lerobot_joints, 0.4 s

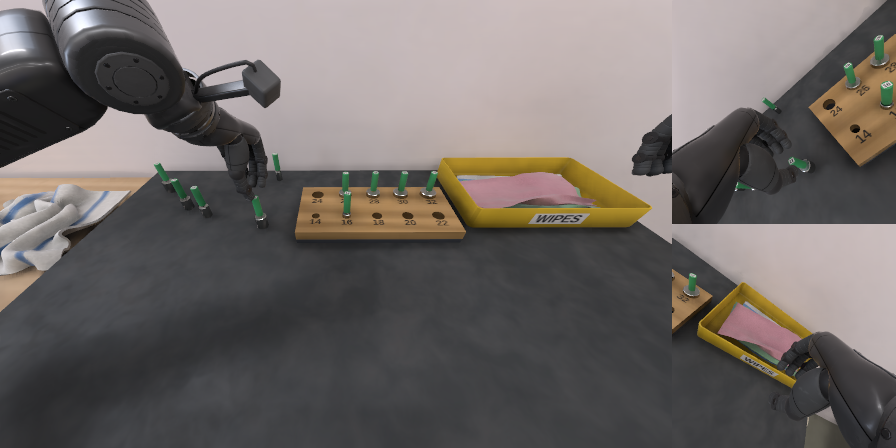R joints 138 73 -74 98 -94 97 -154, 521 -419 158, 0 0 -100, 100 -5 0, 31, tips 15 24 124, 21 70 125, 4 70 125, -13 71 122, -28 72 109. L joints 132 41 -83 103 79 -86 56, 595 139 93, 0 0 -100, -99 10 0, 24, tips 15 -27 124, 21 -66 125, 4 -66 125, -13 -66 121, -27 -69 110. Torso joints 73. Base. Head 0 22. Camera 273 -1 306, 73 0 -68, 0 -100 0
{"right_j1.pos": 138.1, "right_j2.pos": 73.4, "right_j3.pos": -73.8, "right_j4.pos": 98.0, "right_j5.pos": -93.6, "right_j6.pos": 97.4, "right_j7.pos": -153.9, "right_grip.pos": 33, "right_thumb_x.pos": 14.8, "right_thumb_y.pos": 23.6, "right_thumb_z.pos": 124.3, "right_index_x.pos": 21.1, "right_index_y.pos": 69.8, "right_index_z.pos": 125.3, "right_middle_x.pos": 4.0, "right_middle_y.pos": 70.2, "right_middle_z.pos": 125.1, "right_ring_x.pos": -12.9, "right_ring_y.pos": 70.7, "right_ring_z.pos": 121.9, "right_little_x.pos": -28.0, "right_little_y.pos": 72.1, "right_little_z.pos": 109.2, "left_j1.pos": 132.2, "left_j2.pos": 40.8, "left_j3.pos": -82.7, "left_j4.pos": 102.5, "left_j5.pos": 79.3, "left_j6.pos": -86.2, "left_j7.pos": 56.3, "left_grip.pos": 25, "left_thumb_x.pos": 14.8, "left_thumb_y.pos": -27.2, "left_thumb_z.pos": 124.2, "left_index_x.pos": 21.0, "left_index_y.pos": -66.0, "left_index_z.pos": 125.1, "left_middle_x.pos": 4.1, "left_middle_y.pos": -66.5, "left_middle_z.pos": 125.2, "left_ring_x.pos": -12.6, "left_ring_y.pos": -66.2, "left_ring_z.pos": 121.1, "left_little_x.pos": -27.1, "left_little_y.pos": -69.0, "left_little_z.pos": 109.5, "t1.pos": 73.2, "forward.pos": 0.0, "left.pos": 0.0, "turn_left.pos": 0.0, "pan.pos": 0.1, "tilt.pos": 21.8}

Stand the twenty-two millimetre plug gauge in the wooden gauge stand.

{"right_j1.pos": 138.6, "right_j2.pos": 73.3, "right_j3.pos": -73.5, "right_j4.pos": 97.8, "right_j5.pos": -93.5, "right_j6.pos": 98.0, "right_j7.pos": -154.0, "right_grip.pos": 32, "right_thumb_x.pos": 14.9, "right_thumb_y.pos": 23.4, "right_thumb_z.pos": 124.3, "right_index_x.pos": 21.1, "right_index_y.pos": 69.9, "right_index_z.pos": 125.2, "right_middle_x.pos": 4.1, "right_middle_y.pos": 69.5, "right_middle_z.pos": 125.0, "right_ring_x.pos": -12.9, "right_ring_y.pos": 70.8, "right_ring_z.pos": 121.9, "right_little_x.pos": -27.9, "right_little_y.pos": 72.3, "right_little_z.pos": 109.2, "left_j1.pos": 132.6, "left_j2.pos": 41.6, "left_j3.pos": -85.3, "left_j4.pos": 104.3, "left_j5.pos": 78.7, "left_j6.pos": -84.4, "left_j7.pos": 58.1, "left_grip.pos": 25, "left_thumb_x.pos": 14.7, "left_thumb_y.pos": -27.3, "left_thumb_z.pos": 124.2, "left_index_x.pos": 21.0, "left_index_y.pos": -66.1, "left_index_z.pos": 125.1, "left_middle_x.pos": 3.6, "left_middle_y.pos": -66.3, "left_middle_z.pos": 125.2, "left_ring_x.pos": -12.6, "left_ring_y.pos": -66.2, "left_ring_z.pos": 121.1, "left_little_x.pos": -27.0, "left_little_y.pos": -69.2, "left_little_z.pos": 109.5, "t1.pos": 71.0, "forward.pos": -0.1, "left.pos": 0.0, "turn_left.pos": 0.0, "pan.pos": 0.0, "tilt.pos": 21.9}
